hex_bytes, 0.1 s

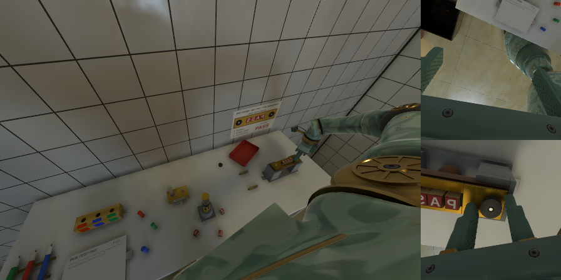R 465 595 464, -1 100 1, 71 0 70, 33. L -550 38 -57, 0 100 0, 85 0 52, 110. Base. Head -31 45. Camera 1489, 0 71 70, 100 0 0

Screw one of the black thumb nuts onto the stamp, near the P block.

7F38078057FF818540B2A800800800800800800000800800800800800
